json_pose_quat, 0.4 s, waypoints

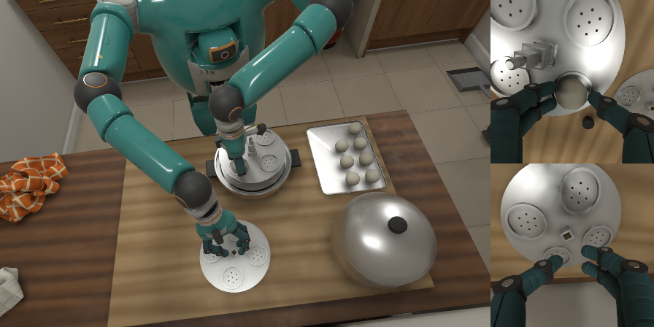R 697 -115 84, 31 14 -94, -3 99 14, 22, tips 0 -20 145, 12 19 147, -12 19 146. L 493 -41 133, 0 0 -100, 100 0 0, 38, tips 0 28 146, 12 -27 147, -12 -27 146. Base. Camera 887 -83 805, -50 8 -86, 27 96 -7
{"right": {"position": [0.697, -0.115, 0.084], "rotation": [0.160, -0.004, 0.985, 0.072], "gripper": 0.022, "thumb": [0.000, -0.020, 0.145], "index": [0.012, 0.019, 0.147], "middle": [-0.012, 0.019, 0.146]}, "left": {"position": [0.493, -0.041, 0.133], "rotation": [0.000, 0.707, 0.708, 0.001], "gripper": 0.038, "thumb": [0.000, 0.028, 0.146], "index": [0.012, -0.027, 0.147], "middle": [-0.012, -0.027, 0.146]}, "base": [0.000, 0.000, 0.000]}

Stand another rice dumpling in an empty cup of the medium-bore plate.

{"right": {"thumb": [0.000, -0.021, 0.145], "index": [0.012, 0.019, 0.146], "middle": [-0.012, 0.019, 0.147]}, "left": {"position": [0.493, -0.038, 0.179], "rotation": [-0.002, 0.707, 0.707, 0.004], "gripper": 0.046, "thumb": [0.000, 0.032, 0.146], "index": [0.012, -0.031, 0.147], "middle": [-0.012, -0.031, 0.146]}}
